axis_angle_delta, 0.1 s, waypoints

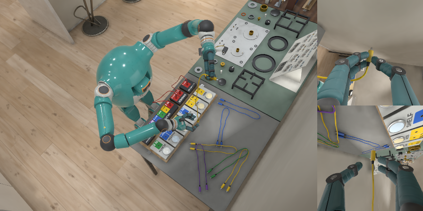R 581 -21 153, 42 72 -55, -87 50 -1, 35, tips 0 -27 146, 12 25 147, -12 26 146. L 643 16 634, 63 -76 -17, 12 -12 98, 4, tips 0 10 145, 12 -10 146, -12 -11 146. Base. Camera 924 -509 1475, -39 30 -87, 77 62 -13

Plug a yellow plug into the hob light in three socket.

right position: -0.1 0.1 -0.1; rotation: 0.37 0.93 0.02 0.5; gripper: 3.5; thumb: 0.0 0.0 0.0; index: 0.0 0.0 0.0; middle: 0.0 0.0 0.0
left position: -0.1 0.0 0.0; gripper: 0.0; thumb: 0.0 -1.5 -0.7; index: 0.0 1.2 -0.5; middle: 0.0 1.1 -0.4
base: 0.1 0.0 0.0
